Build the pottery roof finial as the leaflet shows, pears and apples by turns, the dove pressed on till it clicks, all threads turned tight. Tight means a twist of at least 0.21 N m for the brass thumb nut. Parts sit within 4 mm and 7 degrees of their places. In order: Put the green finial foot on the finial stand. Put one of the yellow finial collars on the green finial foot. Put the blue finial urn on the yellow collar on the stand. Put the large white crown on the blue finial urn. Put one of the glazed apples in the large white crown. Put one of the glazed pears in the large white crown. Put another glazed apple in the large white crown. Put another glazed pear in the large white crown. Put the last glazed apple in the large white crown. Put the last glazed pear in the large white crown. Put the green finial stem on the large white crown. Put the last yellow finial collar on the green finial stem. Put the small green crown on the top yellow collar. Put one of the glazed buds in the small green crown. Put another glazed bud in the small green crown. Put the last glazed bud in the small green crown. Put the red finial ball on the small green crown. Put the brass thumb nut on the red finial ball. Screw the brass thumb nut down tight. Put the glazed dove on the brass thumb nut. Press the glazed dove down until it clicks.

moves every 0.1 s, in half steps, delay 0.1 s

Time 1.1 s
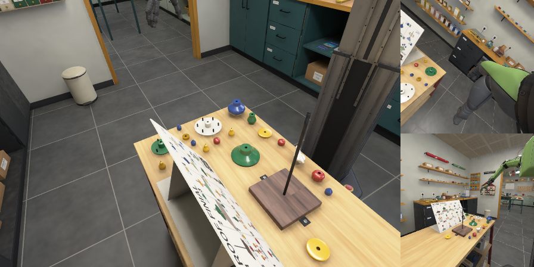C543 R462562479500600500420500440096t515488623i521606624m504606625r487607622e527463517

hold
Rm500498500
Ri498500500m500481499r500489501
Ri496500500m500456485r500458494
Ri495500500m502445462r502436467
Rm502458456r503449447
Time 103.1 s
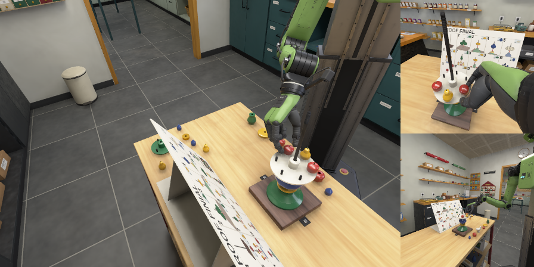C543 R551615360522586455410501456019t515524624i515571625m506544573r490540566e577592463

R531490504
R512468502500500500500
R499458504502506498500
R491460509503510495500
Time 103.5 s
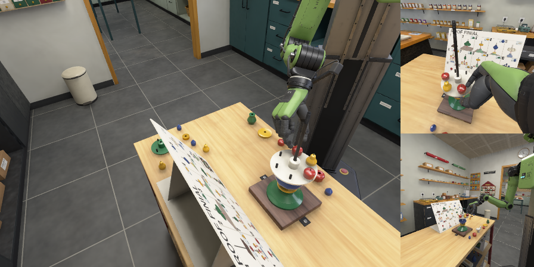C543 R555611362524586455411501454019t515524624i515570625m506544574r490541566e581592465

R475476526505516495500
R453502551508522499500
R435524568508524501500m500500501
R427534571507522503500
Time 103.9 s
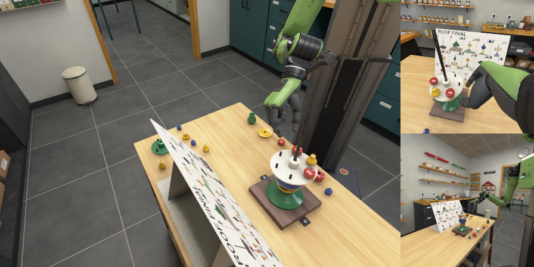C543 R548608369520588456406504466018t515524624i515570625m506544574r490541566e574590467

R425538567505520505500
R426542563503518506500
R426544559503516504500
R425546557503514504500
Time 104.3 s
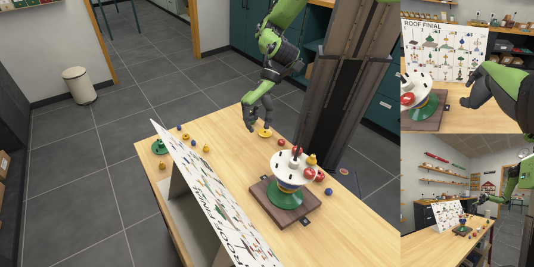C543 R532617384511590457402503480018t515524624i515570625m506544574r490541566e560581482

R423546557503514504500
R423548557504514501500
R423548555504514501500
R423550555502514502500
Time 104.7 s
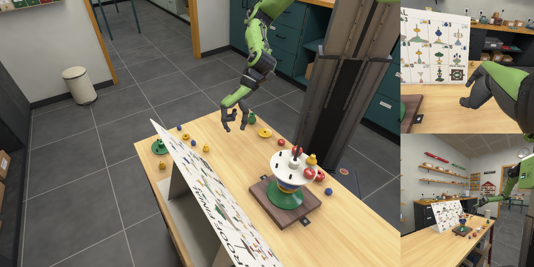C543 R516628396505591458400501490018t515524624i515570625m506544574r490541566e550572491

R423550553502512502500
R423550553502512502500
R432542548502512502500
R447534540502510502500
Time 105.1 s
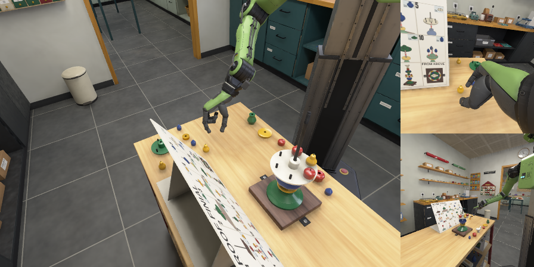C543 R500639408501591459400501499018t515524624i515570625m506544574r490541566e545567493

R465520523500506502500
R483506508
hold
hold
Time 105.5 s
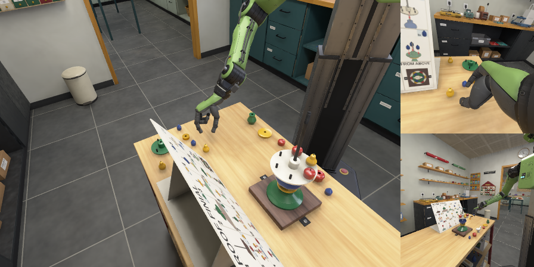C543 R493642412499591459400500503018t515524624i515570625m506544574r490541566e544566493

hold
R500500498500500500500
hold
R502500500
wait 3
R496508484t500495500i500504500
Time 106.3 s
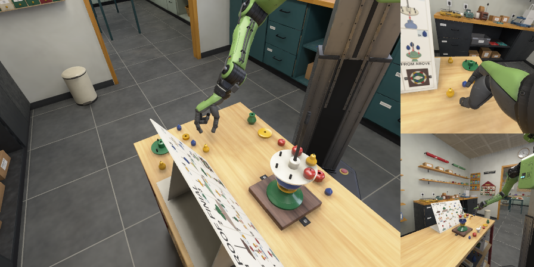C543 R494642412499591459400500503018t515524624i515570625m506544574r490541566e544566493

R493518467
R492530457500498500500
R492536457500496500500
R495536466500494500500
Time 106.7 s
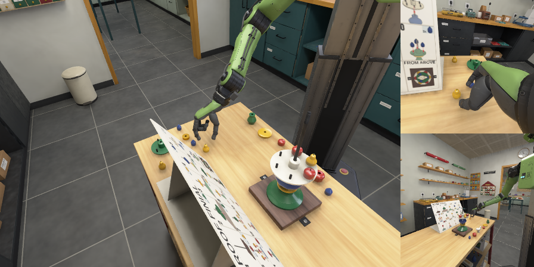C543 R492647405499591459400500502025t515519624i516574625m506544574r490541566e547572487

R497532476500492500500
R498526484500494500500
R499520490500496500500
R499510494
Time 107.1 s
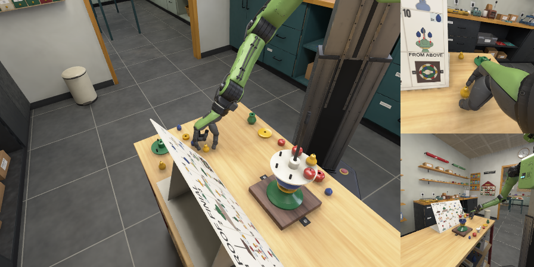C543 R492654400501591459400500497025t515519624i516574625m506544574r490541566e551578478

hold
hold
hold
Rt500505500i500496500
hold
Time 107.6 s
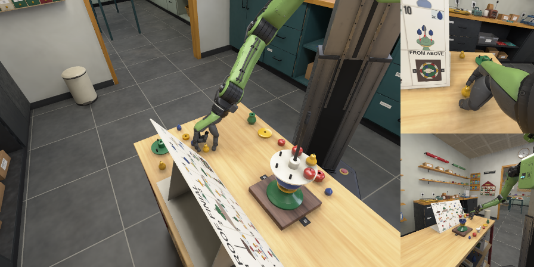C543 R492655400502591459400500497025t515519624i516574625m506544574r490541566e551578477

hold
R498500502t499504500i499496500
hold
R500500500t500503500i500496500
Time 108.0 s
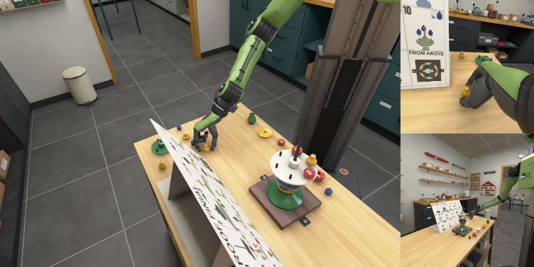C543 R491655400501591459400500497017t515525624i515570625m506544574r490541566e551578477

Rt500503500i500496500
Rt500504500i500496500
Ri500496500
Rt499504500i500496500
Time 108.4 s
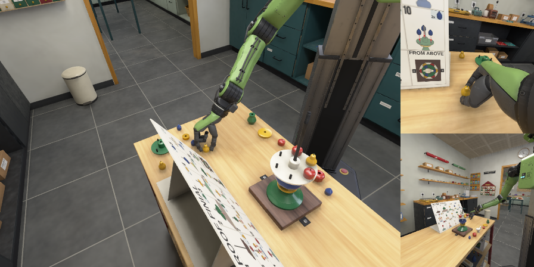C543 R492655400501591459400500497012t516528624i515566625m506544574r490541566e551578477

Rt500501500i500499500
Rt500505499i501495499m500500499r500500499
Rt500510497i501491497m500500497r500500497
Rt500511497i501489497
R500488498500502500500m500500497r500500497
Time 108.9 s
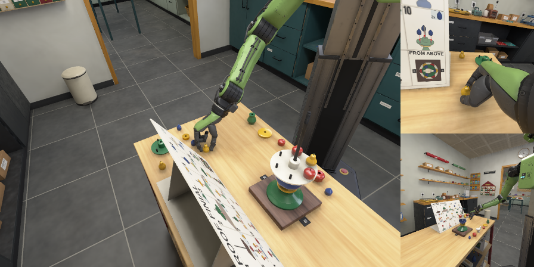C543 R492655400501591459400500497010t516529624i516564625m506544573r490541565e551578477

R500468498500506500500t500506499i501494499m500500497r500500497
R509450493t500505499i500496499m500500497
R526440482500498502500m500500497r500500497
R544436465500492502500m500500497r500501498
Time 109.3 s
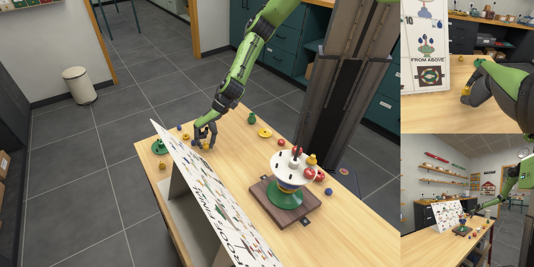C543 R492649399500591459400500499010t515529624i515564625m506544569r490541561e550576480

R560440453500490502500i501494499
R569444446500488500500t501507498i501493498m500500498r500501499
R573448443500488500500t501508498i501492498m500500498r500501499
R573450443500486498500t501507498i501493498r500501498
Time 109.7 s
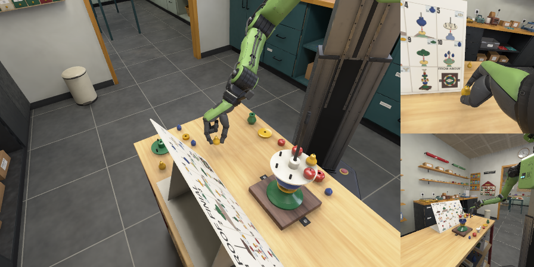C543 R503635390502591459400498493010t515529624i515564625m506544567r490542559e550576481

R570448441500486498500t500506499i501495499
R570448441500484500500t500505499r499500500
R570448441500484500500m500500501r500499501
R570448441500482498500
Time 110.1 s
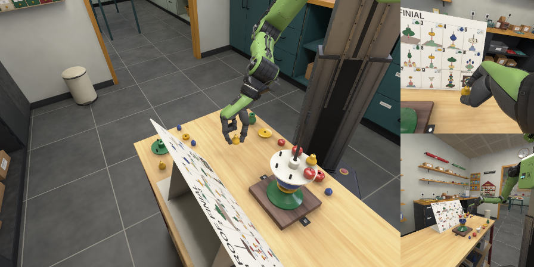C543 R518624378506591460402499482010t516529624i515564625m506544565r490542557e556582475

R572446439500482498500r500500501
R572450437500480498500m500500501r500500501
R574456435500478498500
R565472444500478498500
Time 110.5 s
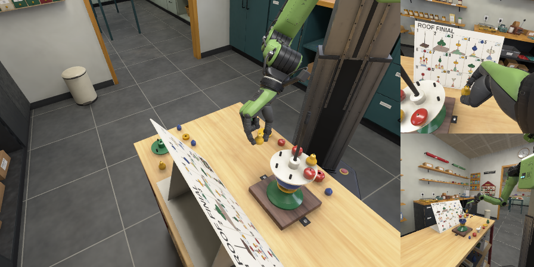C543 R533613366512591461405500469010t516529624i515564626m506544566r490542559e564587463

R547492459500480500500
R529502476500486502500
R513504490
hold
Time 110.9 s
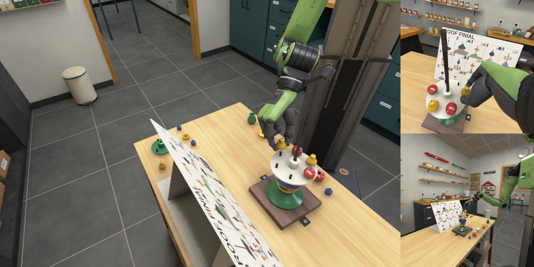C543 R544609357518591464410500456010t516529624i515564626m506544566r490542559e572590454

R502500500500500500500
hold
hold
R499508496
R497518496
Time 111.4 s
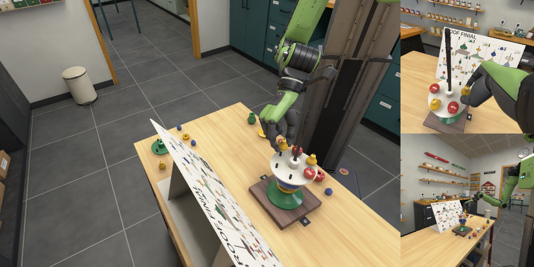C543 R544610356518591464410500456010t516529624i515564626m506544566r490542559e573591454

R497522496500498500500
R500520498
R500518500
R500518502
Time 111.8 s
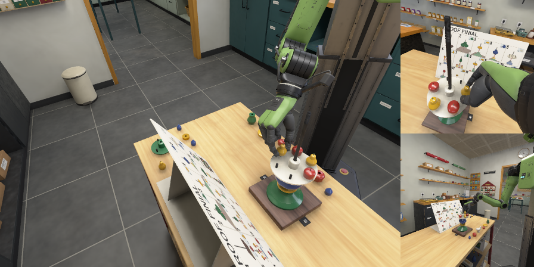C543 R544614355518591464411500455010t516529624i515564626m506544566r490542559e573591454

hold
hold
hold
hold
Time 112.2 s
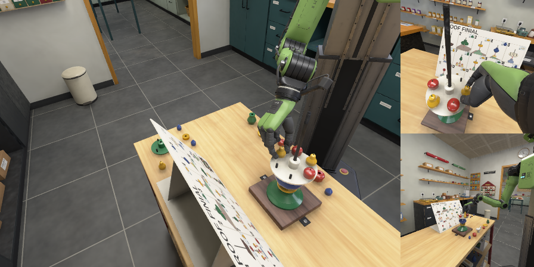C543 R544616356519591464411500455010t516529624i515564626m506544566r490542559e574591455

R500502500t500503499i500497499
Rt501500500i500499500
Rt500498500i500502500
Rt500497500i500503500
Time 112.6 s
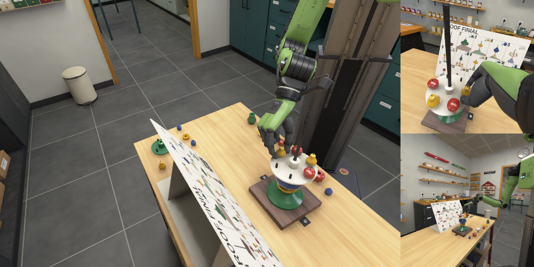C543 R544616356519591464411500455011t516528624i515565626m506544566r490542559e574591455

Rt500496500i500504500
hold
Ri500503500
Rt499498500
R507500505500498500500i500502500
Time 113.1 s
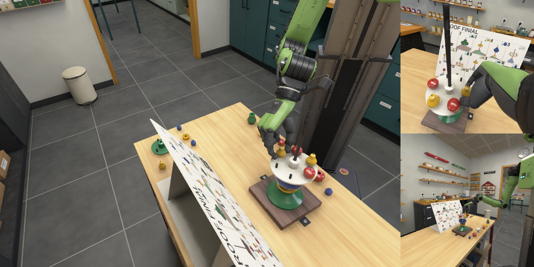C543 R544616356519591464411500455016t516525624i516568625m506544567r490542559e574591455

R521500517500496500500i500502500
R534500523500492500500
R542500524500490500500t499500500i499500500m500499508r500499507
R545500518500490500500t500505499i500495499m500499507r500499506
